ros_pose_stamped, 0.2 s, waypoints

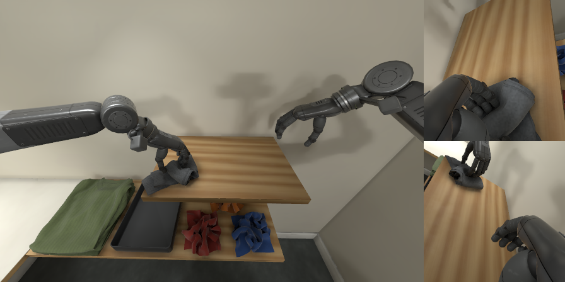R 450 -260 453, 5 13 -99, 34 93 14, 70, tips 14 4 124, 21 89 125, 4 89 126, -13 89 122, -27 89 109. L 409 125 369, -4 8 -100, -52 85 9, 45, tips 15 -17 124, 21 -77 126, 4 -77 126, -13 -77 121, -28 -79 109. Base. Head 0 35. Camera 80 -1 707, 81 0 -58, 0 -100 0
right_pose: {position: {x: 0.4498, y: -0.2598, z: 0.4530}, orientation: {x: 0.175, y: 0.982, z: 0.070, w: 0.011}}
right_gripper: {position: 0.0698}
right_thumb: {thumb_x: 0.0145, thumb_y: 0.0045, thumb_z: 0.1244}
right_index: {index_x: 0.0214, index_y: 0.0892, index_z: 0.1252}
right_middle: {middle_x: 0.0037, middle_y: 0.0894, middle_z: 0.1256}
right_ring: {ring_x: -0.0125, ring_y: 0.0892, ring_z: 0.1220}
right_little: {little_x: -0.0274, little_y: 0.0892, little_z: 0.1092}
left_pose: {position: {x: 0.4095, y: 0.1253, z: 0.3688}, orientation: {x: 0.270, y: -0.962, z: -0.042, w: 0.011}}
left_gripper: {position: 0.0449}
left_thumb: {thumb_x: 0.0151, thumb_y: -0.0170, thumb_z: 0.1244}
left_index: {index_x: 0.0215, index_y: -0.0766, index_z: 0.1256}
left_middle: {middle_x: 0.0036, middle_y: -0.0772, middle_z: 0.1256}
left_ring: {ring_x: -0.0127, ring_y: -0.0773, ring_z: 0.1213}
left_little: {little_x: -0.0280, little_y: -0.0788, little_z: 0.1093}
base: {forward: 0.0000, left: 0.0000, turn_left: 0.000}
head: {pan: 0.001, tilt: 0.618}

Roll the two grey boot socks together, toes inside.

right_pose: {position: {x: 0.4499, y: -0.2597, z: 0.4529}, orientation: {x: 0.175, y: 0.982, z: 0.070, w: 0.011}}
right_gripper: {position: 0.0700}
right_thumb: {thumb_x: 0.0145, thumb_y: 0.0044, thumb_z: 0.1244}
right_index: {index_x: 0.0213, index_y: 0.0894, index_z: 0.1252}
right_middle: {middle_x: 0.0037, middle_y: 0.0895, middle_z: 0.1256}
right_ring: {ring_x: -0.0125, ring_y: 0.0894, ring_z: 0.1220}
right_little: {little_x: -0.0279, little_y: 0.0916, little_z: 0.1083}
left_pose: {position: {x: 0.4037, y: 0.1327, z: 0.3669}, orientation: {x: 0.262, y: -0.964, z: -0.043, w: 0.011}}
left_gripper: {position: 0.0446}
left_thumb: {thumb_x: 0.0152, thumb_y: -0.0171, thumb_z: 0.1244}
left_index: {index_x: 0.0215, index_y: -0.0764, index_z: 0.1256}
left_ring: {ring_x: -0.0127, ring_y: -0.0774, ring_z: 0.1212}
left_little: {little_x: -0.0280, little_y: -0.0790, little_z: 0.1093}
base: {forward: 0.0000, left: 0.0001, turn_left: 0.000}
